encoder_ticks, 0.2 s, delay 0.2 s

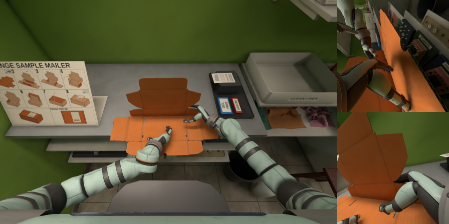R joints 13 25 -28 79 118 -29 -13, 467 -81 935, 5 91 -40, 99 1 16, 54, tips 13 6 105, 17 72 106, 4 73 105. L joints 14 23 -63 103 -16 -63 25, 385 44 893, 69 35 -63, -47 88 -3, 81, tips 12 11 103, 16 -83 105, 3 -90 105. Torso joints 404. Base. Head 0 54. Camera 67 -1 1526, 57 0 -82, 0 -100 0
2197,2327,1725,2943,3385,1723,1904,54,13,6,105,17,72,106,4,73,105,2206,2307,1334,3215,1864,1330,2329,81,12,11,103,16,-83,105,3,-90,105,404,0,0,2048,2048,2668

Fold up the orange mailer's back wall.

2138,2334,1725,3004,3370,1735,1891,52,13,5,105,18,67,106,3,73,105,2200,2289,1319,3177,1792,1315,2340,81,12,11,103,23,-76,107,3,-90,105,404,0,0,2048,2048,2668
